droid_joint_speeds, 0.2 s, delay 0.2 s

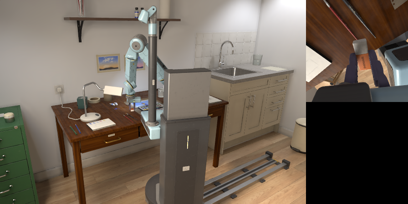R joints -86 32 -29 141 38 12 25, 238 280 106, 13 -3 -99, -14 -99 1, 21. Torso joints 510. Base. Camera -1409 518 731, 92 -23 -33, -24 -97 1

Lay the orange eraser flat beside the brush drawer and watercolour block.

[0.00, 0.00, 0.00, 0.00, 0.00, 0.00, 0.00, 0.85, 0.000, -0.005, 0.015, 0.32]
